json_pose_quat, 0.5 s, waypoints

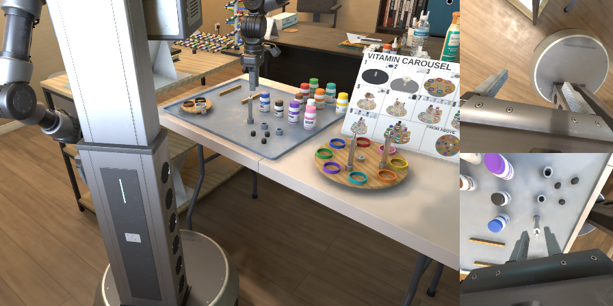R 356 -292 879, 0 0 -100, -99 15 0, 31. L 96 248 584, 8 -3 -100, -13 -99 2, 110. Base. Camera -934 -457 1373, 84 17 -51, 18 -98 -3
{"right": {"position": [0.356, -0.292, 0.879], "rotation": [0.003, 0.653, -0.757, 0.000], "gripper": 0.031}, "left": {"position": [0.096, 0.248, 0.584], "rotation": [0.010, 0.997, -0.063, 0.042], "gripper": 0.110}, "base": [0.000, 0.000, 0.000]}

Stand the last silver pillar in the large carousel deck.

{"right": {"position": [0.363, -0.278, 0.875], "rotation": [0.003, 0.655, -0.755, 0.000]}, "left": {"position": [0.095, 0.248, 0.584]}, "base": [0.000, 0.000, 0.001]}
